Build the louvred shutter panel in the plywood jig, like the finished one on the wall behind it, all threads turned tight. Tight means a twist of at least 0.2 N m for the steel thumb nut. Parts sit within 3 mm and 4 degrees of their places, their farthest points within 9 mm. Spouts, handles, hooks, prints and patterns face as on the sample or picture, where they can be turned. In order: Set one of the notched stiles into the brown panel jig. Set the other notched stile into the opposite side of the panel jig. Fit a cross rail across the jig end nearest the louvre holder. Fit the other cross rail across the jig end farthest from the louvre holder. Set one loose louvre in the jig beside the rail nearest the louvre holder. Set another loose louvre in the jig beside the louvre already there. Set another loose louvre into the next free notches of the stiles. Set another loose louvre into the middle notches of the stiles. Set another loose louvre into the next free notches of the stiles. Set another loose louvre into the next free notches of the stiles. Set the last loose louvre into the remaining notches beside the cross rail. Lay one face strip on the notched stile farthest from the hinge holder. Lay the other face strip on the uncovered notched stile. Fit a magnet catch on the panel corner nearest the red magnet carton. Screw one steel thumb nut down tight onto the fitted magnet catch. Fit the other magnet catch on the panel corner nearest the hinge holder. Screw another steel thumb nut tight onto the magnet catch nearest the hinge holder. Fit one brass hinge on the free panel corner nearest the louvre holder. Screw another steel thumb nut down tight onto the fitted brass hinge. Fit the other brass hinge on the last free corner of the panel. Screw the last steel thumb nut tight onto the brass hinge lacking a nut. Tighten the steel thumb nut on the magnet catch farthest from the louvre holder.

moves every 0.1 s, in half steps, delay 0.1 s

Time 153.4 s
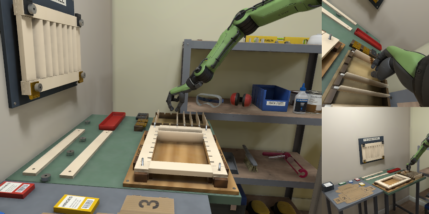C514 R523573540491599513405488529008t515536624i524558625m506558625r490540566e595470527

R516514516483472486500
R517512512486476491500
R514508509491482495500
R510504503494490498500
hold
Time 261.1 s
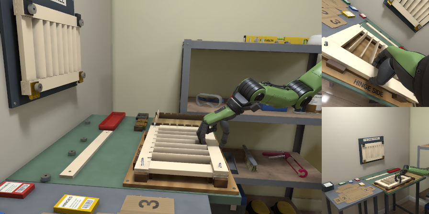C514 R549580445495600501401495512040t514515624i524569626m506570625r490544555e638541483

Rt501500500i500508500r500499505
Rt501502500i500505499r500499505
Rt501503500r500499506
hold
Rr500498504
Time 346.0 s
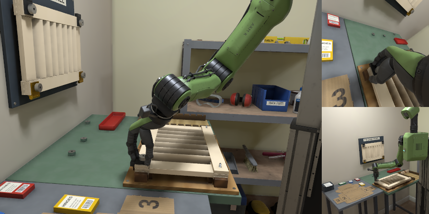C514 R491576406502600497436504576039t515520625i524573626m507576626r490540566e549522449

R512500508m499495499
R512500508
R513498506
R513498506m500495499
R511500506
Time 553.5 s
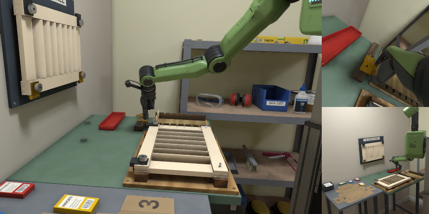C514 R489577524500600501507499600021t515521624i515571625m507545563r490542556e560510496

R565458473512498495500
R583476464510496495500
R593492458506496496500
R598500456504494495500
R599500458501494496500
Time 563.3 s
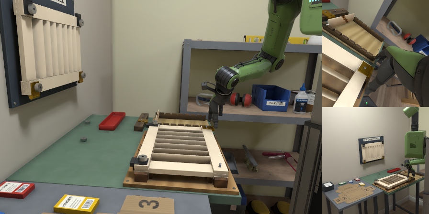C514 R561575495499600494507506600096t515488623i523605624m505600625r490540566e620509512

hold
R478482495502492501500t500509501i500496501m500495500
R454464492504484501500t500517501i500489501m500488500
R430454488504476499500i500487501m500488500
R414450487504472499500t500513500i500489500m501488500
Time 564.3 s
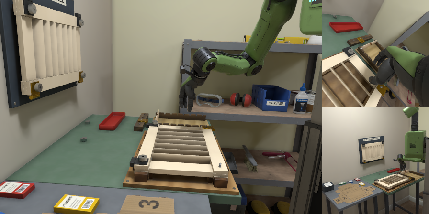C514 R529557490500600500473500596045t515520624i524580626m506579625r490540566e598513510

R404452486503480499500t500501500i500494500m500495500
R404454486502480501500t500502500i500497500m500497500
R403454488502478501500t501500500i500498500m500498500
R403454488501478498500t501506499i500496499m500496499r500500499
R403454488501478498500t500501500i500499500m500498500r500500501
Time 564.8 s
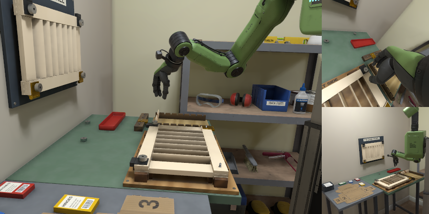C514 R502545487501600502455499589036t515521624i524571626m506572625r490540566e577515502

R403454488500476500500t500506499i500497499m500496499r500500499
R403454488500476500500t499499500i500502500m500501500r500500501
R404454486500474500500
R404454486500474500500t500497501
R404454486500472500500
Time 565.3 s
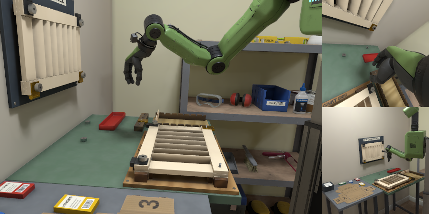C514 R476532484503600502435500576032t515523624i524571625m506571625r490540566e557511492

R403454488499472502500
R404454486501472503500
R408456485501472503500
R424462488501476503500
R446472491501482503500
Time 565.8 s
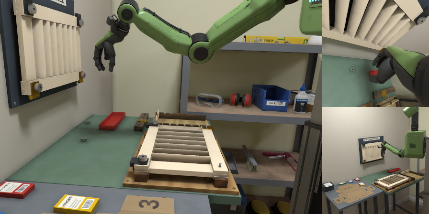C514 R450520480502600503418500557034t515522625i524571625m506571625r490540566e538500480

R472486495501490503500
hold
hold
hold
hold
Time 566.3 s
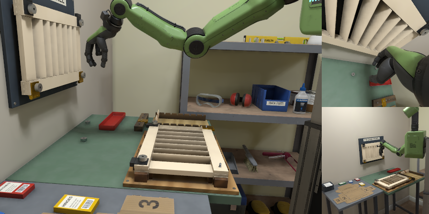C514 R445517480501600503414499552034t515522625i524571625m506571625r490540566e534496477

R501504498
R501514498e502514501
R500524500e500526500
R500534500e500536500
R500540500e500540500
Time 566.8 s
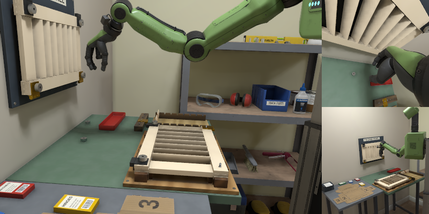C514 R445521480501600503415499552034t515522625i524571625m506571625r490540566e534499477

R500550500e502546501
R500550500e502546501
R501548498e502544501
R501540498e500540500
R500538500e500540500
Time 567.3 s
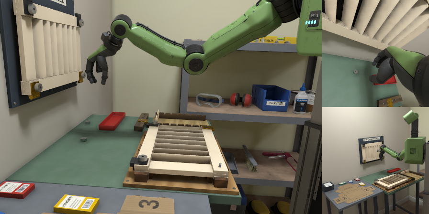C514 R445534480501600503415499552034t515522625i524571625m506571625r490540566e534510477

R500540500e500542500
R500542500e500542500
R500540500e500542500
R500540500e500542500
R500542500e500542500
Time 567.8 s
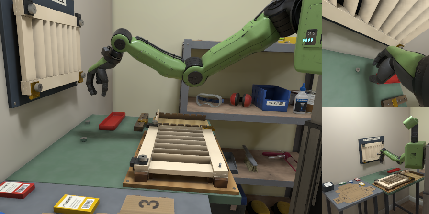C514 R445546480501600503415499552034t515522625i524571625m506571625r490540566e534522477

R501542498e500542500
R501542498e500542500
R500542500e500542500
R500542500e500542500
R500538500e500542500
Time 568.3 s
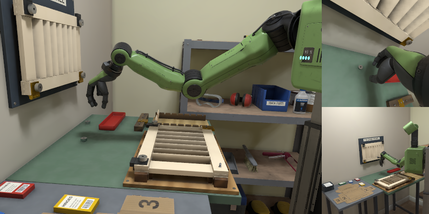C514 R445557480501600503415499552034t515522625i524571625m506571625r490540566e534533477

R500542500e500542500
R500542500e500542500
R501542498e500542500
R501540498e500542500
R500536500e500540500
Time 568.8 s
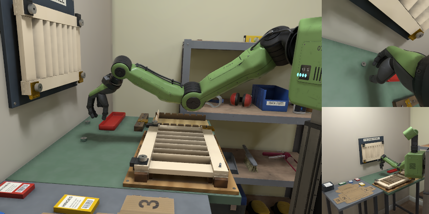C514 R445569480501600503415499552034t515522625i524571625m506571625r490540566e534545477

R500528500e496536501
R500518500e498524499
Re500510500
hold
hold
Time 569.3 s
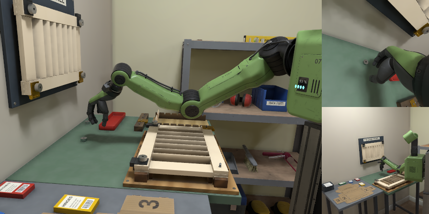C514 R445574480501600503415499552034t515522625i524571625m506571625r490540566e534553477

hold
hold
R479486502500496500500
R457476503499492502500
R448496504497490501500
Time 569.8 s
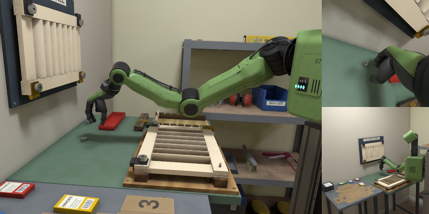C514 R441572480500600503413499550034t515522625i524571625m506571625r490540566e533551476

R448528504498490499500
R455548504498490499500
R463556503498490499500
R477550501499492502500
R485536500499494502500
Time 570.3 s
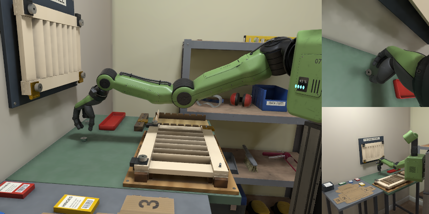C514 R430581481501600501409501542034t515522625i524571625m506571625r490540566e525541471

R492520499
hold
hold
hold
R501518503
R500534506
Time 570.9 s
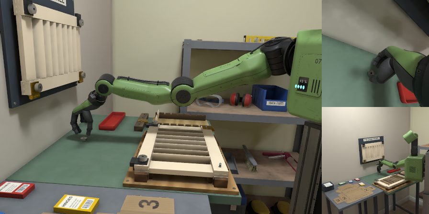C514 R428585481501600501409500541034t515522625i524571625m506571625r490540566e524539470

R499536504500498500500
R498528499
R501514498
R500504500
hold
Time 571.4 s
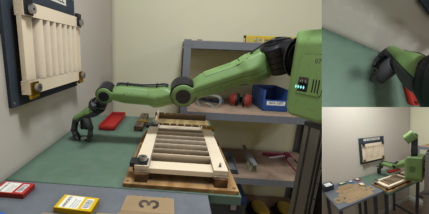C514 R428592482501600501408500540034t515522625i524571625m506571625r490540566e524539469

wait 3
Rt500501499
R499502502
hold
hold
Rt500500501
hold
Rt500504500i500496500m500496500
Rt500505500
Ri500496500m500496500
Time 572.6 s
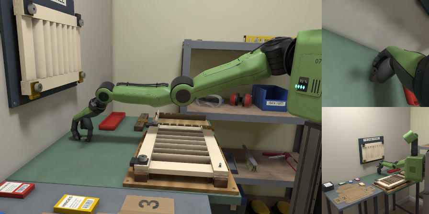C514 R428592482500600501408500540032t515523624i524570625m506570625r490540566e524539469

Rt500504500i500496500m500496500
Rt500505500i500496500m500496500
R500502500i500496500m500496500
Rt500505500i500496500m500496500
Rt500501499i500501500m500495500
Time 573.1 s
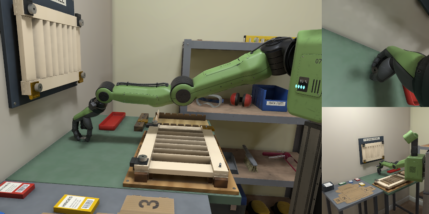C514 R428592482501600501408500540021t515528625i524564625m506564625r490540566e524539469

Rt500505498i500499499m500499499r500500499
Rt500510498i499497499m500498499r500500497
Rt501514497i499495499m500497498
Rr500500497
Ri499494499m499494498r500500497
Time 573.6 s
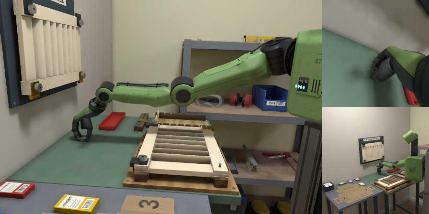C514 R428592482501600501408500540019t515529624i523563625m507563625r490540564e524539469

Rr500500497
Ri499494498r500500497
hold
Rr500501497
R500494500
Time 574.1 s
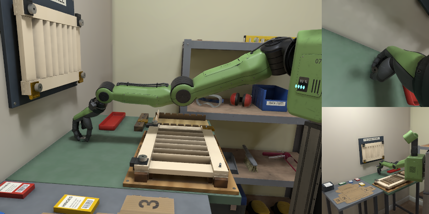C514 R428592482500600501408500540018t515530624i523563625m506563625r490540560e524539469

R503480499502502501500
R509454499501506503500t500512497r500501498
R523428499501510503500
R539412498501514503500
R551410498501516503500r500501499
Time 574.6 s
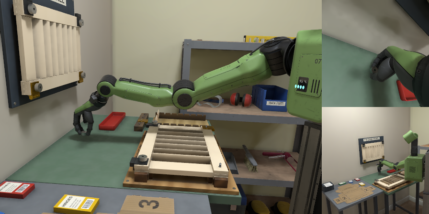C514 R430583482499600502410499543018t515530624i523563625m506563625r490542556e527543472

R566430496502516501500
R586462494503516497500
R588486493504514495500
R573496494501512496500
R545500496501508496500
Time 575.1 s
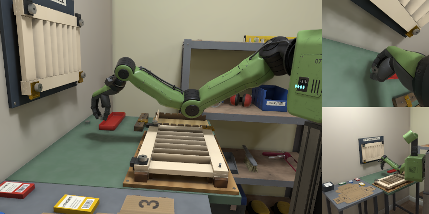C514 R449568481499600504417497556018t515530624i523563625m506563625r490543555e535553480

R520500498
hold
hold
hold
R500498500
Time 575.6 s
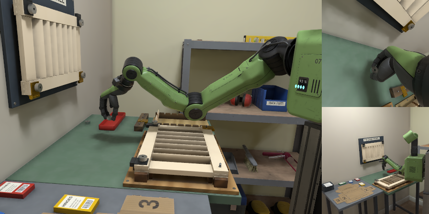C514 R455568480501600505419498558018t515530624i523563625m506563625r490543555e538556482

R500490500e500490500
R500478500e500478500
R500466500e500466500
R500458500e500460500
R500450500e498456499
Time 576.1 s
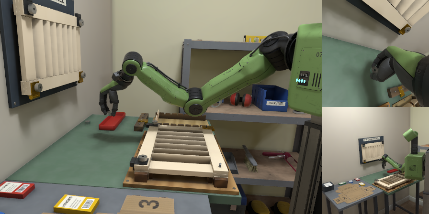C514 R455563480501600505419498558018t515530624i523563625m506563625r490543555e538551482

R501448498e496456499
R501456498e500460500
R500462500e502462501
R500460500e500460500
R500458500e500460500
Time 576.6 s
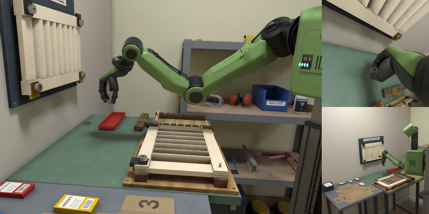C514 R455550480501600505419498558018t515530624i523563625m506563625r490543555e537540481

R500460500e500460500
R500462500e502462501
R500460500e502462501
R501462498e502462501
R501460498e502460501
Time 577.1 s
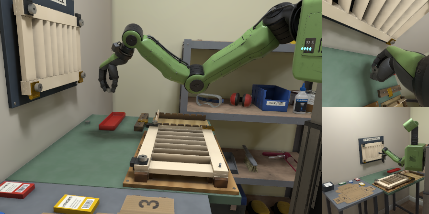C514 R455539480501600505419498558018t515530624i523563625m506563625r490543555e537529481

R502456501e500458500
R500456500e500460500
R500460500e500460500
R501462498e502460501
R501460498e502458501
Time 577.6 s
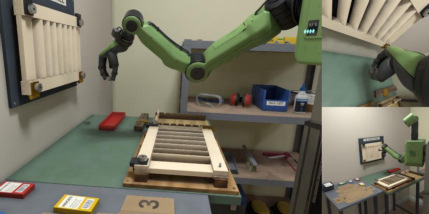C514 R455528480501600505419498558018t515530624i523563625m506563625r490543555e537518481

R500458500e502458501
R500462500e502460501
R500472500e504468501
R500484500e504480501
hold
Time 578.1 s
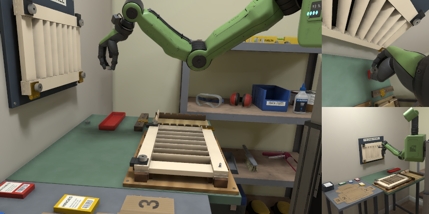C514 R455519480501600505419498558018t515530624i523563625m506563625r490543555e538507481

hold
hold
hold
R524510504500506500500
R550526508500514500500
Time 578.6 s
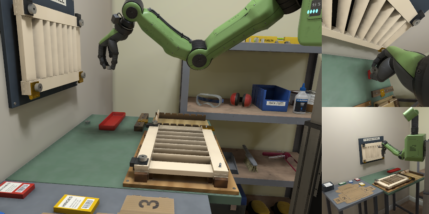C514 R456519480501600505419498559018t515530624i523563625m506563625r490543555e538506482

R572538512502520501500
R586544515502524501500
R592548515502524501500
R592550515501524503500
R592550515503522503500
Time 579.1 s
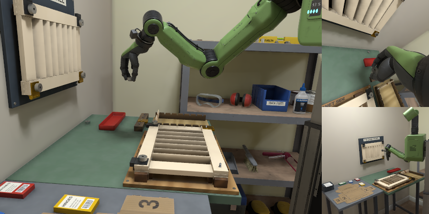C514 R477531483500600506432496574018t515530624i523563625m506563625r490543555e552515491

R592548515503518503500
R592550513502516501500
R591550512501514503500
R592550513499514502500
R592548515500516500500
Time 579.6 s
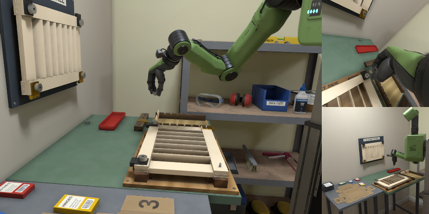C514 R502544487498600508445492583018t515530624i523563625m506563625r490543555e573519504

R592548515498516499500
R590548514498518499500
R590548514497520497500
R592548515497520497500
R591548517494522498500t500511497m500494497
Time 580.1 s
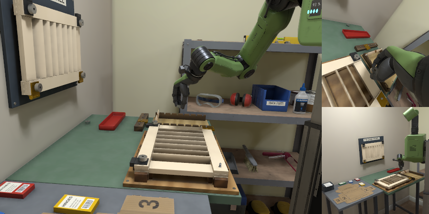C514 R527558491499600506460495591018t515530624i523563625m506563625r490543555e592517513

R591548517494522498500
R586544515494522498500
R577540514494520498500
R558530510496516499500
R538518506498510499500
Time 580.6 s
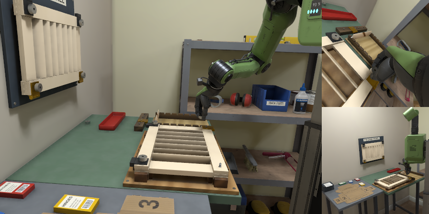C514 R550569496501600501478499598018t515529624i523563625m506562625r490543555e610512518

R518508502
R506502500501502498500
hold
R499500497500500500500
hold
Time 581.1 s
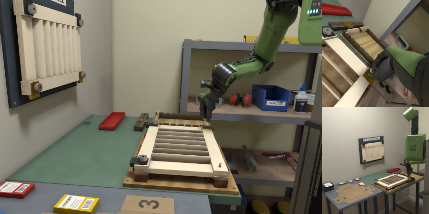C514 R554571496501600500482500598018t515529624i523563625m506562625r490543555e613511519

hold
R501504498500502500500
R502508494498504499500
R500512494499504497500
R500514494499504497500
R501512496498504499500
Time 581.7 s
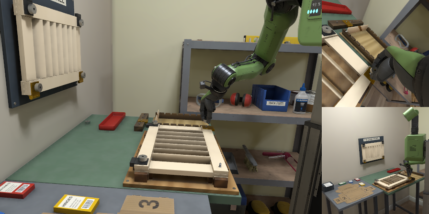C514 R554573495502600499484501599018t515529624i523563625m506562625r490543555e614513517

R500510500
R500510500
R500510500498500499500
R500508500
R500504500500502500500
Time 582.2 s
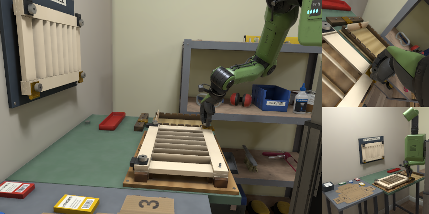C514 R554576495503600497486503599018t515529624i523563625m506562625r490543555e614514515

hold
hold
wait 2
R499498497500502500500t501506499i500497499m500498499
R500494494499508502500t500501500i500501500m500499500
R499494491499508502500t500499500i500502500m500501500
